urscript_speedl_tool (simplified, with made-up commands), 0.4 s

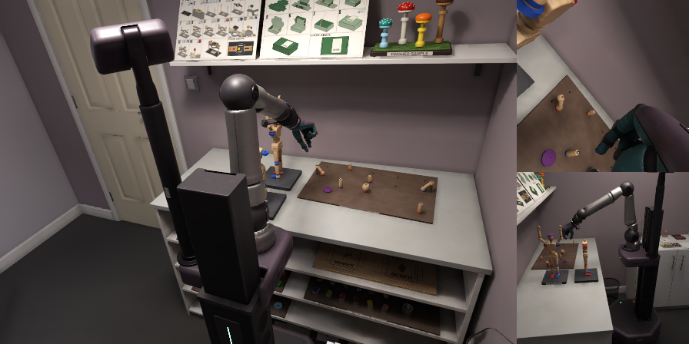R 139 612 1237, 32 94 -14, 45 -2 89, 9, tips 15 29 124, 16 64 125, 6 44 74, -10 40 66, -21 39 59. Base. Camera 859, -5 50 87, 99 10 0

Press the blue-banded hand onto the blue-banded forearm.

speedl(in_tool([-0.112, 0.126, 0.159, 0.00, 0.11, -0.07]), a=5)
rq_move(229)
set_thumb([0.000, 0.000, 0.000])
set_index([0.000, 0.000, 0.000])
set_middle([0.000, 0.000, 0.000])
set_ring([0.000, 0.000, 0.000])
set_little([0.000, 0.000, 0.000])
set_base([0.000, 0.000, 0.000])
